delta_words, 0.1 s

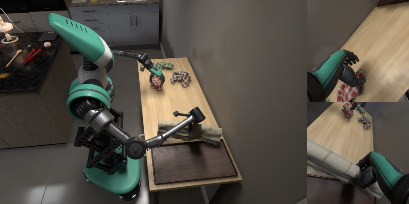R 211 865 670, -2 100 -9, 17 9 98, 18, tips 10 19 123, 23 53 127, 7 49 126, -13 58 121, -28 88 110. L 25 894 1115, -1 100 -1, -98 -1 22, 60, tips 15 -9 124, 21 -84 125, 4 -85 125, -13 -85 121, -28 -87 110. Base. Camera 1863, 0 70 71, 100 0 0

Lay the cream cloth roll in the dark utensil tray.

R right 5 near 19 ccw 6 close 15t507533491i496478490m498489494r500497499l500501500 L right 0 close 1t500500500i500500501m500500500r500500500l500500500 B500500500
